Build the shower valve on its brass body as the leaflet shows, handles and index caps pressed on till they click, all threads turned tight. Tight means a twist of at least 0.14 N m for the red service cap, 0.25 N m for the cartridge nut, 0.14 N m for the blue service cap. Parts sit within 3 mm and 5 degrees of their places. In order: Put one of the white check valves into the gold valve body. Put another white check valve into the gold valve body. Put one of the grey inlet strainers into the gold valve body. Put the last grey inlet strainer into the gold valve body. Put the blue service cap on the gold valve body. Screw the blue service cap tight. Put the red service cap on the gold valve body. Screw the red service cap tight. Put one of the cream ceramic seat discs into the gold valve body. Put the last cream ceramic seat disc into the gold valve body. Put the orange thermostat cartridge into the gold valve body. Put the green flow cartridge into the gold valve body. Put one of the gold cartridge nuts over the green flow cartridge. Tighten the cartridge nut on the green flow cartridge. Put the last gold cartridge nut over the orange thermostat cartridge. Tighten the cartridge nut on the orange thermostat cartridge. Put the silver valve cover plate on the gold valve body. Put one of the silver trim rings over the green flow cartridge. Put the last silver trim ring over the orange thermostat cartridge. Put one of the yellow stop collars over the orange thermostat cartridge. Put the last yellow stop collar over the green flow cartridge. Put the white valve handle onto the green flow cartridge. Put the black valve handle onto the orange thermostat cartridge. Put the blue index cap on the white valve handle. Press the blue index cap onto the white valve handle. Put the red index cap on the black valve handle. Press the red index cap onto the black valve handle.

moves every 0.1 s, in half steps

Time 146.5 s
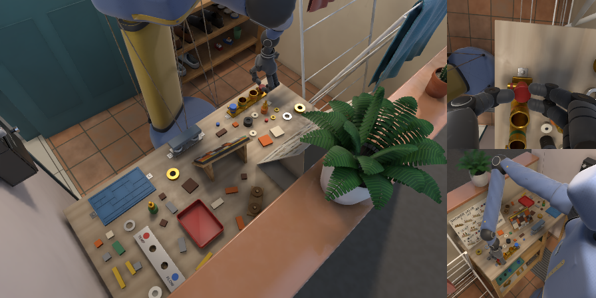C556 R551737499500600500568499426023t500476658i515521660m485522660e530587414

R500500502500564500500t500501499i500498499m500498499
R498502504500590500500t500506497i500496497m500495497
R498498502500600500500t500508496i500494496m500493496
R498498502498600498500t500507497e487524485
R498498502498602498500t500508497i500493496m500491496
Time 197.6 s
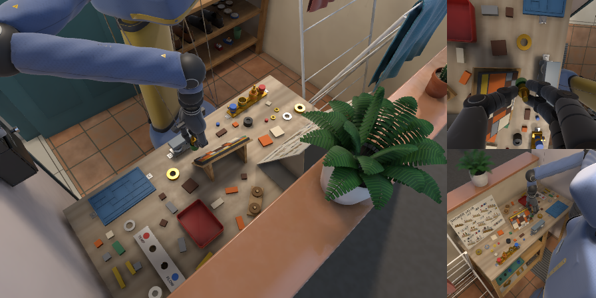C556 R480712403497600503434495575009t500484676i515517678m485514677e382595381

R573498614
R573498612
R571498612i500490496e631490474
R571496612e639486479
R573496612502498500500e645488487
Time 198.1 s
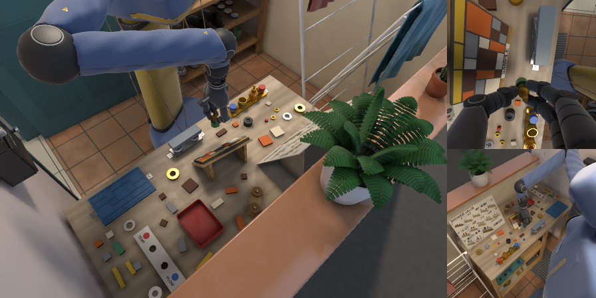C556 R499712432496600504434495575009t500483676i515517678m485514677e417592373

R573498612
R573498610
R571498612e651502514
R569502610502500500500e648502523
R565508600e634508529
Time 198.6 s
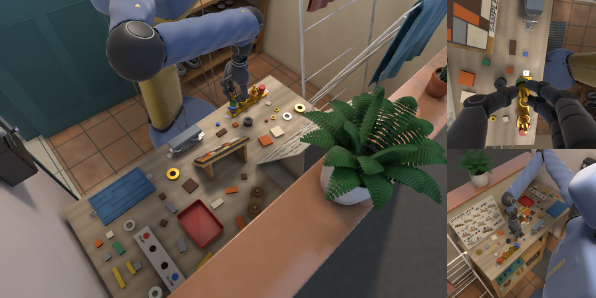C556 R518713461496600505434494574009t500483676i515517678m485514677e462592376

R556516587e614514533
R538524562e574522523
R523528541e543522515
R509524519e514522507
R503516508
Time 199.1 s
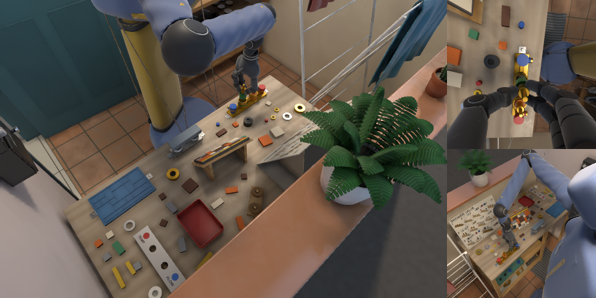C556 R528719476496600505434493574009t500483676i515517678m485514677e483596383

R498510502
hold
hold
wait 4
R498498502
hold
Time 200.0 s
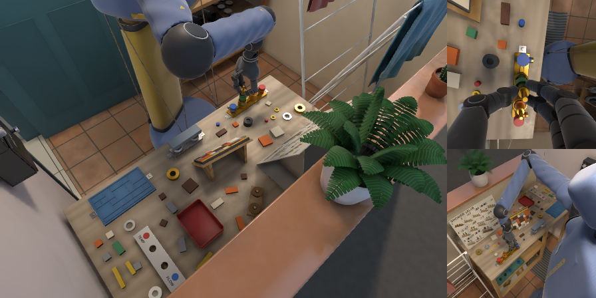C556 R528721476496600505433493574009t500483676i515517678m485514677e483597383

R498498502
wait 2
R498500504
R500504504500498502500
R500508504
R500506504
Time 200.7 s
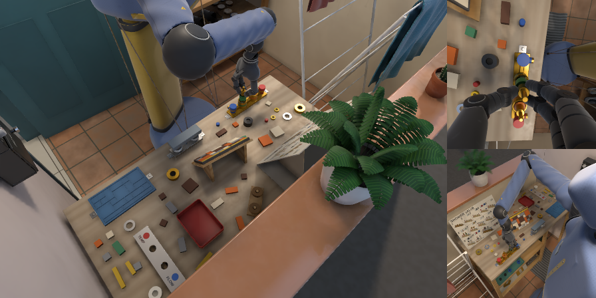C556 R528722476495600506433493574009t500483676i515517678m485514677e484598383

R498506504
R498506502
R498508502
R498508502
R500508502
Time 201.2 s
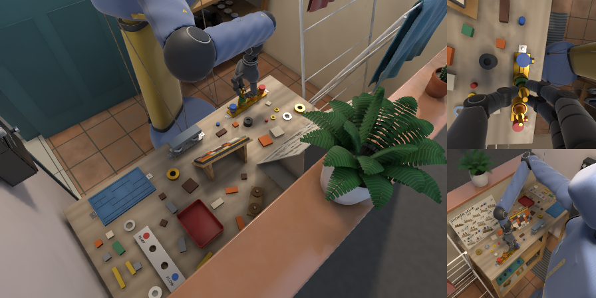C556 R528725476495600506433492574009t500483676i515517678m485514677e484600384

R500508502
R498508502i500489496
R498510502
R498510502
R498508504
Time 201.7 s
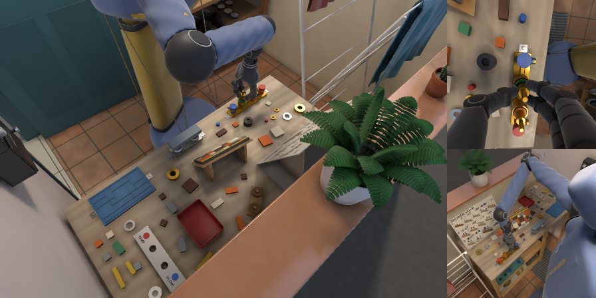C556 R528728476495600506433492574009t500483676i515517678m485514677e484602384

R498506504
R500508502
R500508502
R498508502
R498504502
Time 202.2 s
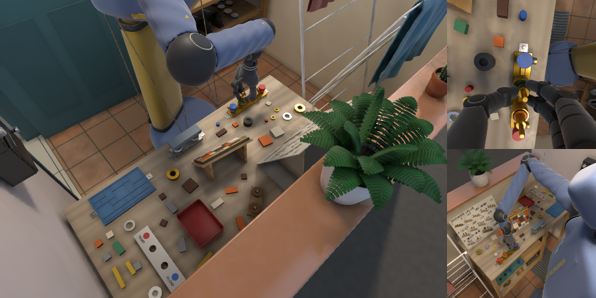C556 R528731476495600506433493574009t500483676i515517678m485514677e484604384

hold
R498498502
hold
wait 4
R500496502t500506498i500493497m500497499
Rt500501500i500499500m500499500
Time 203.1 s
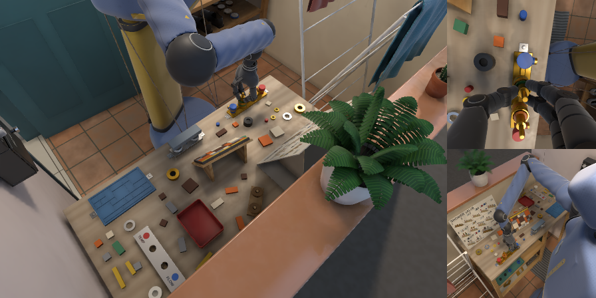C556 R528731476495600506433493574010t500483676i515517678m485514677e484604384

Rt500499500i500501500m500501500
R498492504t500498500i500502500m500503500
R498474502t500496500i500503500m500504500
R494452496t500501500i500499500m500499500
R478428475500496500500t500494500i500506500m500506500
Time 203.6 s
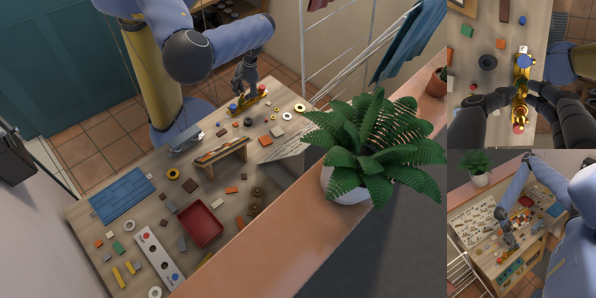C556 R527725475495600506433493574015t500481676i515519678m485516677e483602383

R459418453500490500500t500486500i500514500m500515500
R439430428498484500500t500479500i500520500m500523500
R426456413498482500500e355468461
R420478403500480500500t500491500e336480470
R420490403500480500500m500504500e330494479
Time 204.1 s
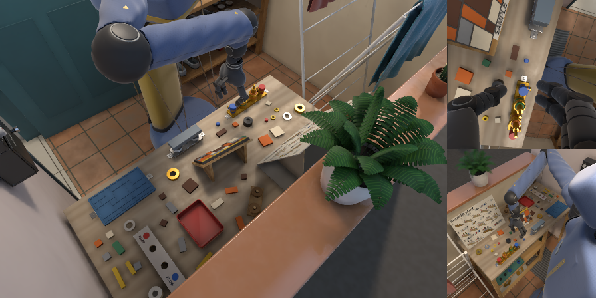C556 R510712453496600505422494562057t500459677i515539678m485539678e450592374

R420496403498480500500e333502489
R422496403498482500500t500499500e332504499
R422496403498482500500e336508510
R420496401498480500500e337510520
R420496403498480498500
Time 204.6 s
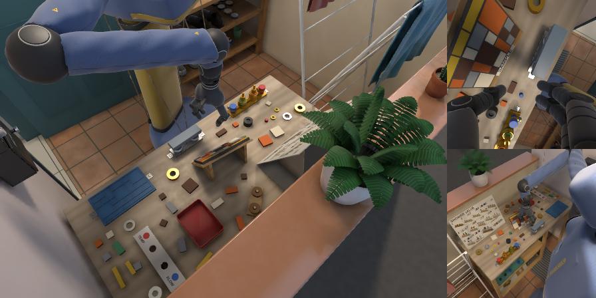C556 R489712426496600504412495547059t500459677i515540678m485540678e406593375

R420496403498482498500
R420498403496482500500
R422498403496480500500e377514546
R422504403498480498500e385516549
R424514405498482498500e399518549
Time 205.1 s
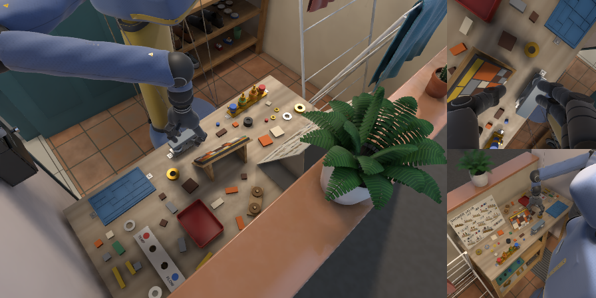C556 R468712399497600502405496531059t500459677i515540678m485540678e371597386

R426536411498482498500
R437560422498480498500
R454578445498482500500
R474584468496486500500
R489574485496492498500e512502493
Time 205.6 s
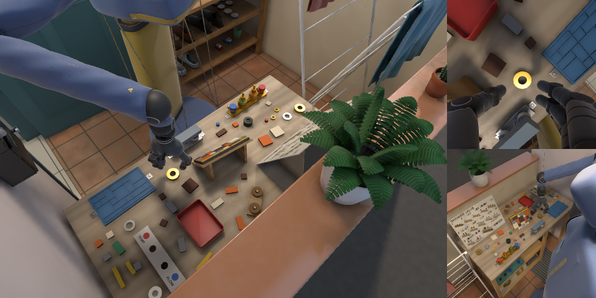C556 R455731383497600502401496516059t500459677i515540678m485540678e361597391

R496556498498496498500
R500534502
R500520504
R500510504
hold
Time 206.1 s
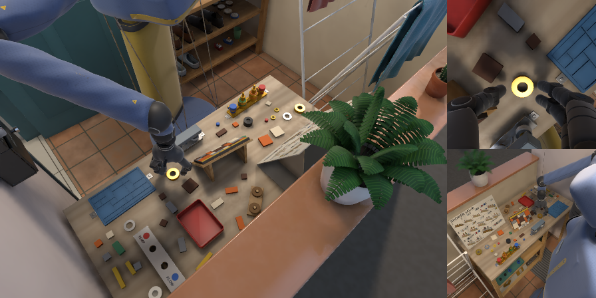C556 R455739383497600501401497516059t500459677i515540678m485540678e364597389

R500498502
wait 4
R496504504
R496510504498500498500
R496516504
R498516502t500504500i500496500m500497501
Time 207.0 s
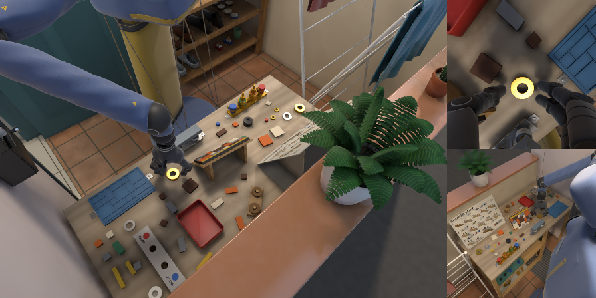C556 R455741383498600500401498516059t500459677i515540678m485540678e364597389

R500514502t500512500i500488500m500489501
R500512502t500512500i500488500m500488500
R498506504t500501500i500499500m500498500
R498502504t500503499i500498499m500498499
Rt500509497i500494498m500494498
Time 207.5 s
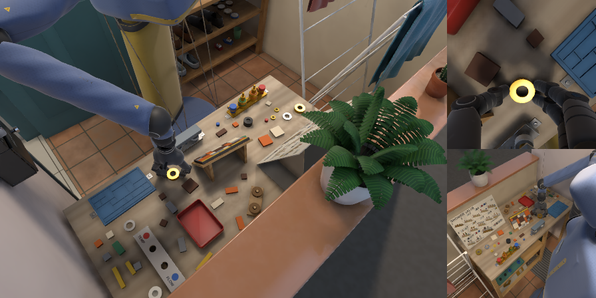C556 R455744383498600500401498516045t500466677i515533678m485533678e366597388

R500500502t500513496i500491497m500491497
R500498502m500492498
Rt500512497i500490498m500490498
hold
hold
R498474502
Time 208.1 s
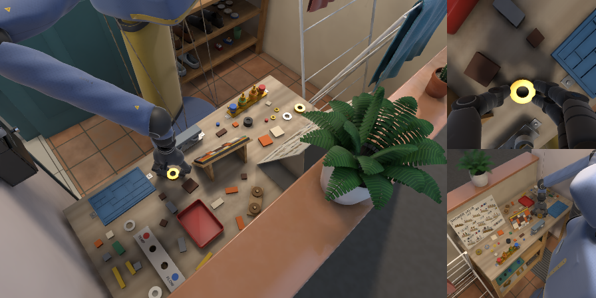C556 R455744383498600500401498516041t500468676i515531678m485531678e366597388

R500446502
R500408504
R503386510
R525396539500498502500e486500507
R553430569e533506482
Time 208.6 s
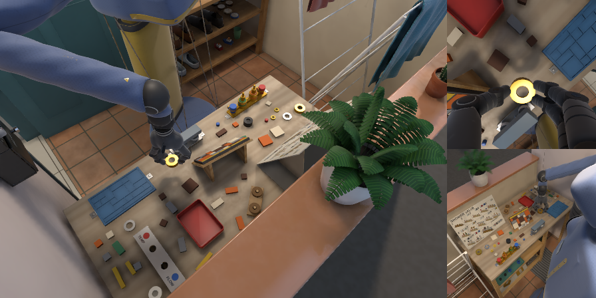C556 R458721388499600500401499515041t500468676i515531678m485531678e358596393

R576460591500496502500
R585480603500496502500
R585490609502496502500
R583490609502496502500
R579488609
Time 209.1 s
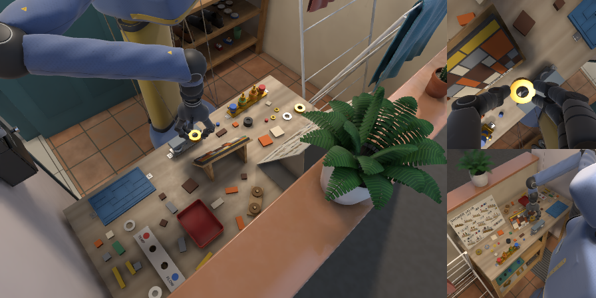C556 R480717415497600500401498512041t500468676i515531678m485531678e384595381

R581488607500496500500
R579488605e646496469
R579488603502498500500e649490476
R579488601502496500500
R575490599
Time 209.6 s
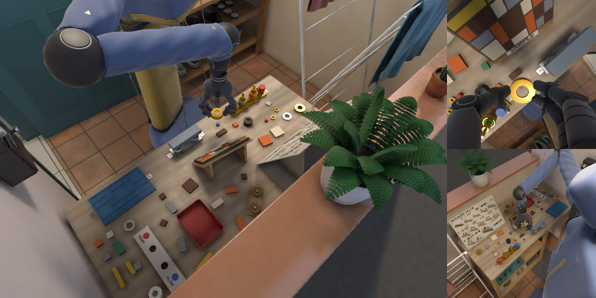C556 R501715442497600500400497509041t500468676i515531678m485531678e426594373

R572490598
R572490598500498500500e651498512
R574488597500496498500e650496524
R574488597e642496531
R570498594502496500500e635494537
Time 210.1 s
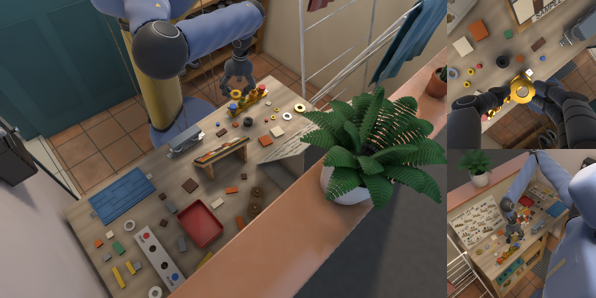C556 R520713467498600499400498507041t500468676i515531678m485531678e469593378

R557520579e619490540
R540538556e584500535
R520548527
R503544508
R494532498
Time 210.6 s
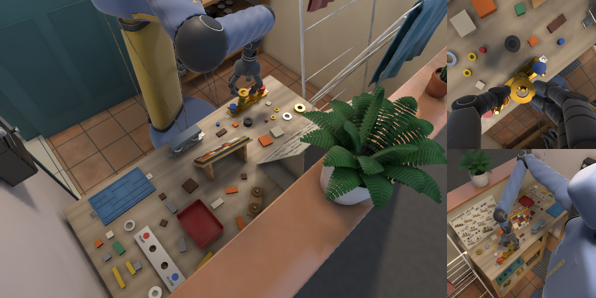C556 R528724477497600500400497506041t500468676i515531678m485531678e490596386

R496518500500498498500
R500508502
hold
hold
hold
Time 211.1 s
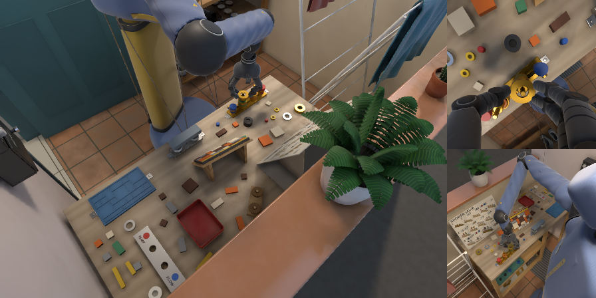C556 R528726477498600500400498505041t500468676i515531678m485531678e490598386

hold
R498498502
R498500502
R498502504502502500500
R498504504
